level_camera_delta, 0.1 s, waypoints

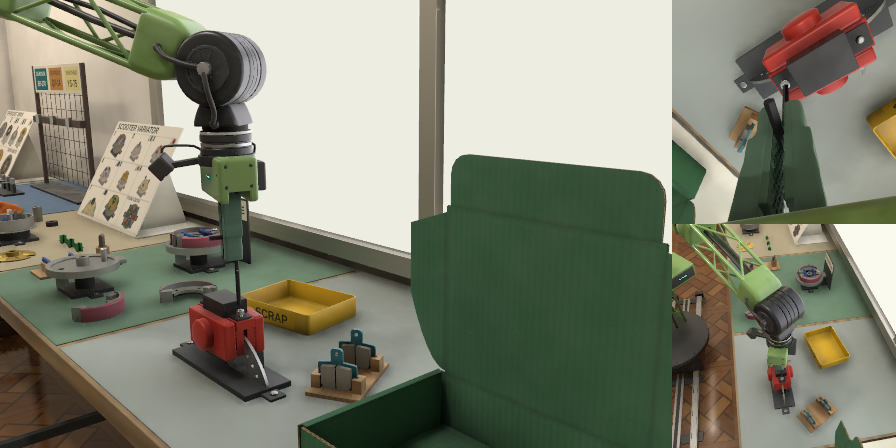R -137 235 856, 0 100 0, -37 0 93, 4. Base. Camera 395, 0 21 98, 100 2 0

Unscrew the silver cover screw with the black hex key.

R500500504500576500496 B500500500
